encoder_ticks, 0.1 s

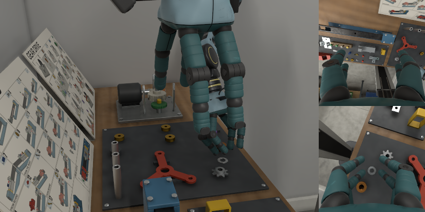R joints 12 50 -60 110 64 -53 30, 279 -94 903, -10 52 -85, 98 20 0, 30, tips 18 -23 131, 19 24 131, -19 23 131, -19 -23 131. L joints 72 40 -70 98 -102 100 -36, 489 164 1156, 0 0 -100, 0 -100 0, 112, tips 19 66 131, 19 -66 131, -19 -66 131, -19 66 131. Torso joints 902. Base. Camera 627 473 1286, -28 -88 -39, -95 31 -2
2190,2623,1360,3301,2781,1450,2390,30,18,-23,131,19,24,131,-19,23,131,-19,-23,131,2871,2504,1252,3163,884,3186,1644,112,19,66,131,19,-66,131,-19,-66,131,-19,66,131,902,0,0,2048

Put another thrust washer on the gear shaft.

2187,2617,1358,3289,2780,1456,2383,8,18,-9,127,19,2,123,-19,2,124,-19,-1,123,2871,2504,1252,3163,884,3186,1644,112,19,66,131,19,-66,131,-19,-66,131,-19,66,131,902,0,0,2048
